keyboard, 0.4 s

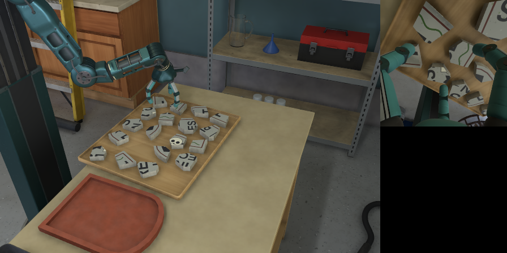R -115 808 1317, 0 100 -1, -28 -1 -96, 106, tips 0 -61 153, 53 31 152, -53 30 153. Base. Camera 899, -1 59 81, 100 2 0

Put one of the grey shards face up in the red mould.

> d38 f24 w34 q10
